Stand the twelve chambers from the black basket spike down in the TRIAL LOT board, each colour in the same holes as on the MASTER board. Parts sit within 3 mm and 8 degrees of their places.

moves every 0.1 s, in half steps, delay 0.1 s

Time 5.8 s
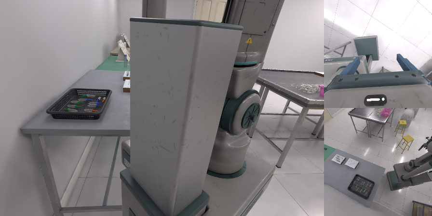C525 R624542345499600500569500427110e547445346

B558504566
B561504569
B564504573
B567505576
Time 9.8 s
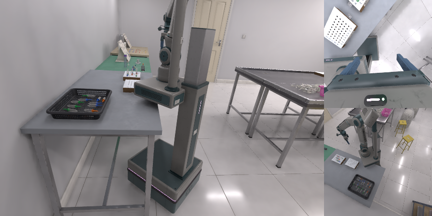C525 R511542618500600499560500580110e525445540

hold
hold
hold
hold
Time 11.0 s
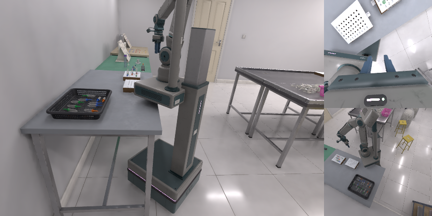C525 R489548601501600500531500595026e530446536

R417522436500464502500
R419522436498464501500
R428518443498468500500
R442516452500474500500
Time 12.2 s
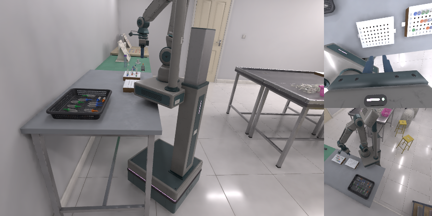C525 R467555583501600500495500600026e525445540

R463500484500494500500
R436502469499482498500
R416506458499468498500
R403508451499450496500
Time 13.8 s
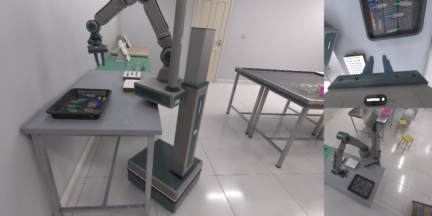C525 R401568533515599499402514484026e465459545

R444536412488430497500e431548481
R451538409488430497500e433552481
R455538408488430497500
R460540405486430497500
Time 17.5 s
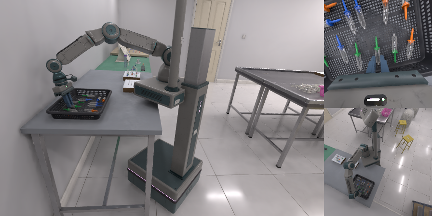C525 R377612477524597498492500400013e426511523

R514420501
R516428502
R514452501
R508476500
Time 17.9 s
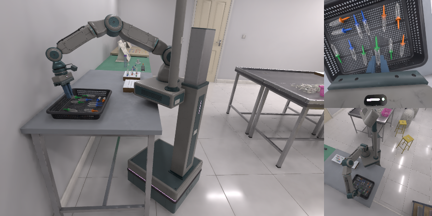C525 R379597478524597498492500400013e430500525

hold
hold
hold
R509494515500502500500e509482506
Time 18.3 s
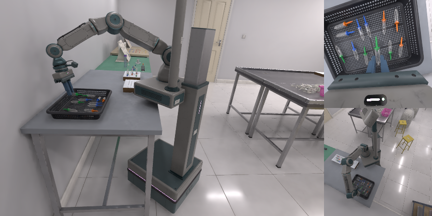C525 R380595478524597498492500400013e430499526

R521486530498508500500
R536476546497528497500
R545474559498548493500
R545476561499562489500
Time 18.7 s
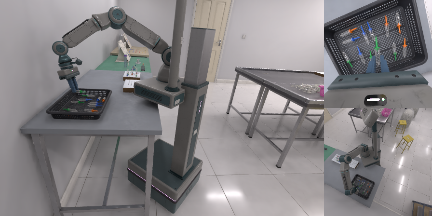C525 R387591486525596492473499404013e435489534

R540478553497566487500
R537480549498566483500
R538480547499566481500
R540480545499566479500
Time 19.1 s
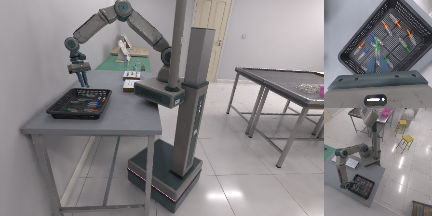C525 R395587497528593478431504428013e442480544

R540480545500566477500
R538482547501564473500e530470530
R538484547499562471500e528474528
R540484545500562469500
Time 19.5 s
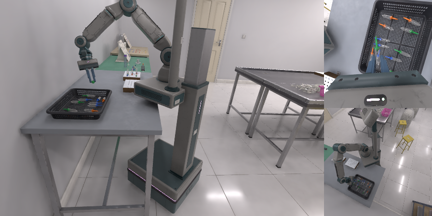C525 R403583507531588464407520468013e448473551

R542484546502562468500
R540484545502560466500
R540484545501558463500
R540486545501556461500
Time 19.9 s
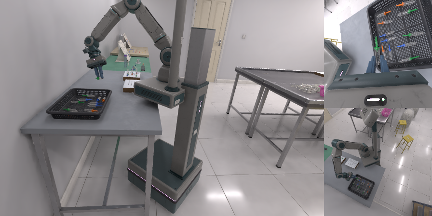C525 R412579516533580450411543511013e454469558

R542486546502556459500
R543486544502554457500
R543488544503552455500
R543490544501550453500
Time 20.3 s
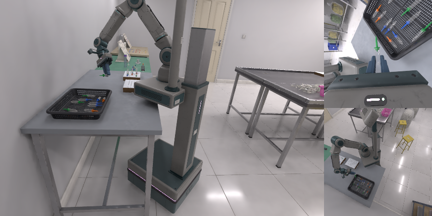C525 R421576526534571438440567544013e458466562

R542490546502550451500
R545490544502546449500
R545490542502544449500
R545490542503544447500
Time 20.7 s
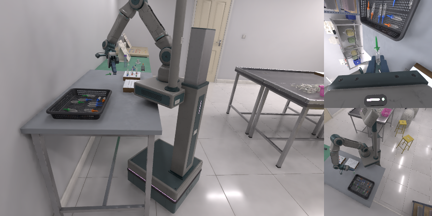C525 R430574535534560427486579559013e460466567

R545492544503542445500
R545494542502538443500e494510515
R545494542502536441500
R546494540502536441500
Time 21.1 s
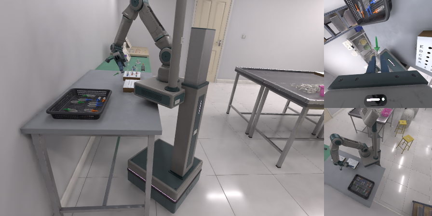C525 R440572544533547419537573558013e460468571

R548496541503534439500
R548496541501530438500
R548498541501528436500
R549500541501526436500
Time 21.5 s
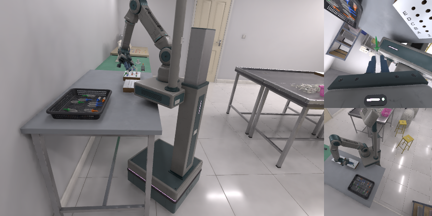C525 R450571553532534411577545545013e458472577

R551504542501524436500
R555520545501520438500
R555538545499516446500
R539556533500510467500
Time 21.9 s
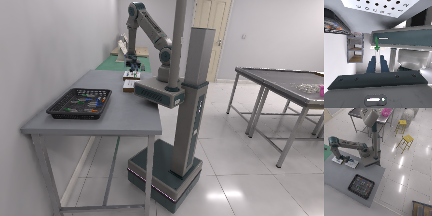C525 R461576562529520407595506531013e454481585

R520564517501502486500
R507554506
R502534500e484530508
R500516500e490514500
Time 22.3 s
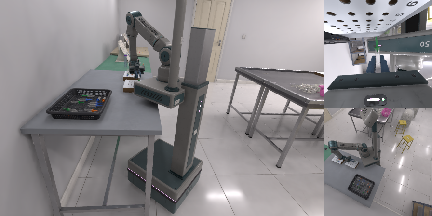C525 R464586564530518406595500530013e449491591

hold
hold
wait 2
R500504498
R503512497
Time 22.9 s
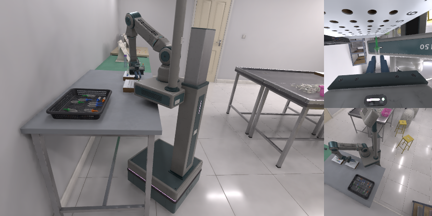C525 R464587564530519407595500530013e449492590

R502522499
R500530500
R500534500
R500534498
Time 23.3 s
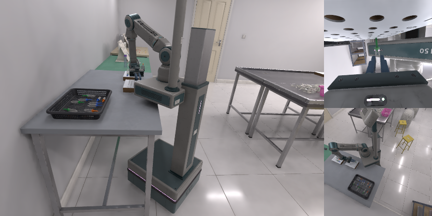C525 R464592564530519406595500531013e447497592

R500526500
R500514500
R500506500
hold
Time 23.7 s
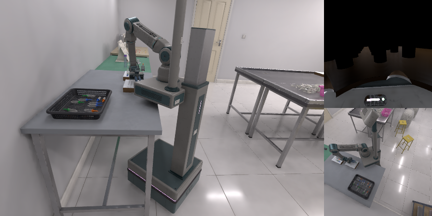C525 R464597564530519407595500530013e446501594

hold
R500500500500500500514
R500500500500500500510
hold
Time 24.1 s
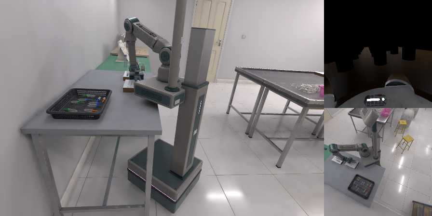C525 R464597564530519406595500530027e446501594

hold
hold
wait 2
R500484500
R498464500
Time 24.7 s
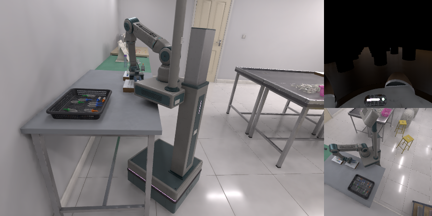C525 R464597564530519406595500530023e446500593

R488434499503500497500
R472418497508500492500
R444436494522500479500
R418466492535500466503e480460417
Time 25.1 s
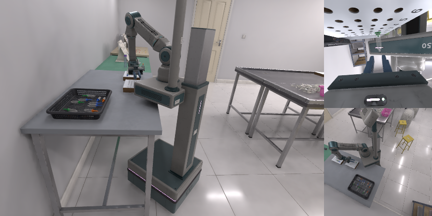C525 R460583564531522407595494530023e449486584

R407488491543500459500e468480414
R410496488545504460500e470490420
R415498485545508460500
R417500479547510462500
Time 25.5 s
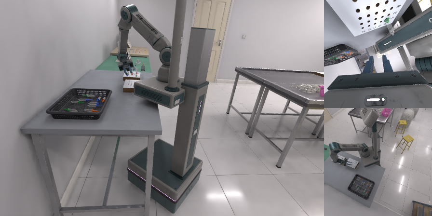C525 R441580562539540417588458521026e443483567

R418504473548510465500
R419504469549512467500
R422506466551516469500
R425508461550518471500
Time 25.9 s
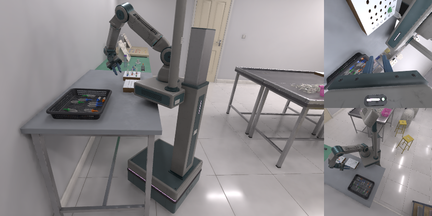C525 R423581556546556431574433495026e439484551

R429508453552520472500
R433510448552522474500e486518414
R438512441553524478500
R441514438552524480500
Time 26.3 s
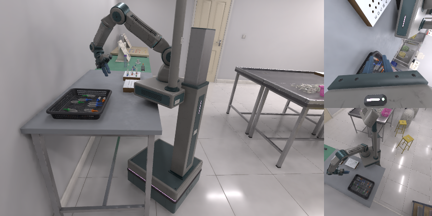C525 R408583546550570449557429458026e436488534

R446514435553526485500
R451514432553528486500
R458514428554528489500
R461516426554530491500
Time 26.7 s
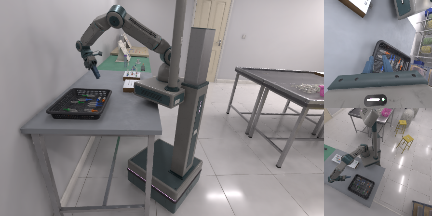C525 R397586532551580469538447424026e436493517

R466518423553530495500
R470518422552530497500e513546415
R473522419549530500500
R475526418545528503500
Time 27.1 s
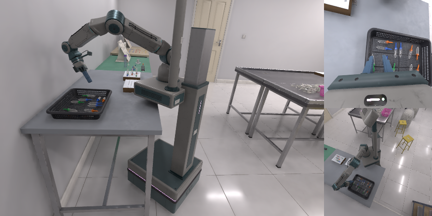C525 R390590516550586492517481403026e438503499

R480536431530518503500
R486542449516510502500
R492538473
R498526491
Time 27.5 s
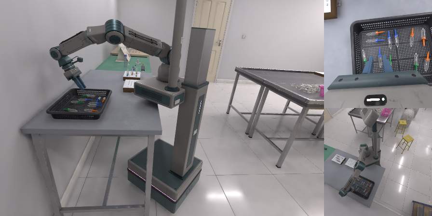C525 R386598503549587503506500400026e438512492

R500514500
hold
hold
hold
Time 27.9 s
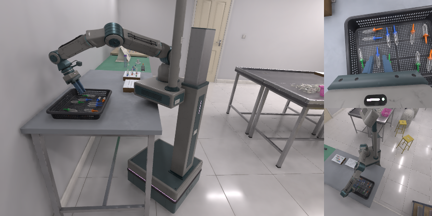C525 R386600502548587503506500400026e438513493

hold
R491516502
R485532502
R485546502
R492548500
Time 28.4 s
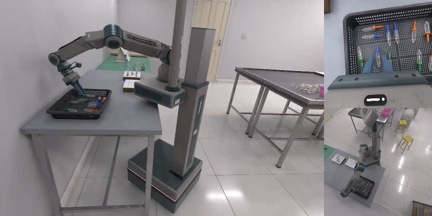C525 R384605502548587503506500400026e435518494

R498542500
R500532500
R500516502
hold
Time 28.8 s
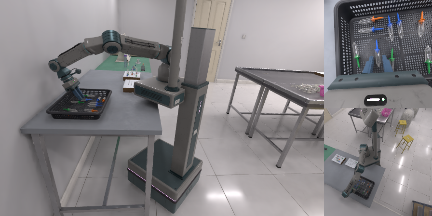C525 R383613502549587503506500400026e434523495

R500500500
R500500500500500500484
hold
hold
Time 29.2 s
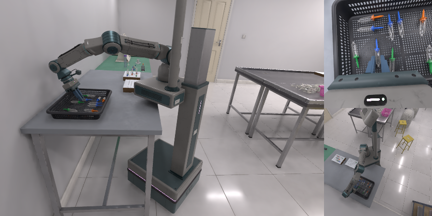C525 R383613502548587503506500400013e434523495

hold
hold
R500500500500500500497
R500500500500500500497
R500500500500500500505
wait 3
R502482500
R502462500
R506434501e516458492
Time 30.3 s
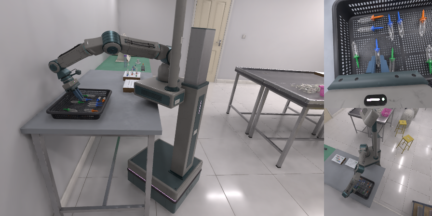C525 R383611502548587503506500400013e434520495

R512420501e521448489
R514428501e521452491
R514450503
R508476502
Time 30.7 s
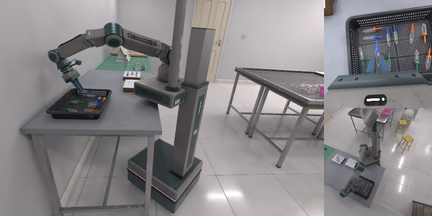C525 R385596503548588502505500400013e439511493

hold
hold
hold
R509492513498498500500
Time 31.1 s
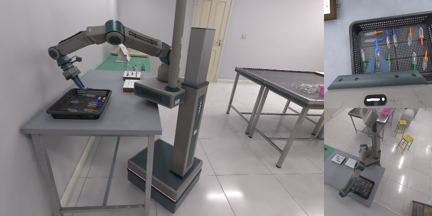C525 R386594503549587503506500400013e439510493

R520484528492494500500
R532474545477484500500
R541468558463474501500
R545468561452468502500
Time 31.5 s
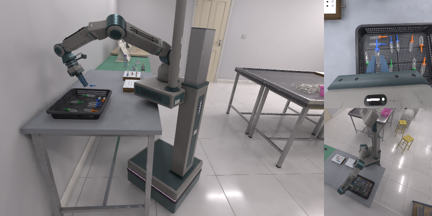C525 R392590511548587494517484403013e441499497

R545470559449464506500
R546470557448464510500
R546470557448464512500
R546472555447466514500
